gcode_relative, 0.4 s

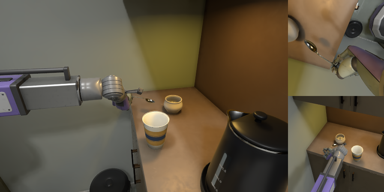R 745 -130 76, 76 65 -9, -15 4 -99, 0, tips 15 41 121, 24 52 120, 6 52 122, -8 28 65, -17 31 57. Camera 389 -696 422, 54 70 -46, 78 -62 -2

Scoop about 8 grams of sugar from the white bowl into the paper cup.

G91 G1 X34.7 Y-5.5 Z37.2 A11.6 B1.0 C-10.5 S0.4
